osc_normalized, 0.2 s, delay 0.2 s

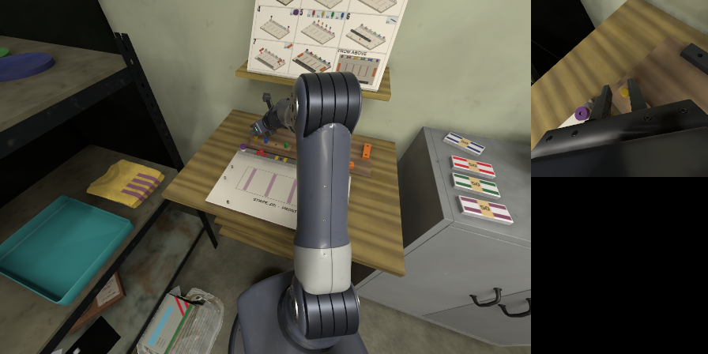R 698 -27 81, 64 30 -71, 43 -90 0, 29. Base. Camera 16 131 601, 62 -18 -76, -28 -96 0

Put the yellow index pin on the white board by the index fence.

[0.000, 0.000, 0.000, 0.000, 0.000, 0.000, 0.48, 0.000, 0.000, 0.000]
